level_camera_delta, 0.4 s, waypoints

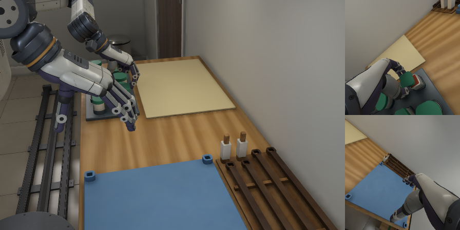R -136 310 499, 0 100 0, 98 0 21, 96, tips 15 -12 123, 21 106 124, 4 106 125, -13 107 122, -28 104 102. L -166 494 1029, 0 100 0, -98 0 -22, 37, tips 15 -21 124, 24 -73 125, 7 -73 125, -10 -43 56, -22 -42 51. Base. Camera 582, 0 51 86, 100 1 0

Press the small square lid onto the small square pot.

R499500501500500500500 L498508488500500500485t505459484i497521494m499519493r500500500l500500500 B500500500
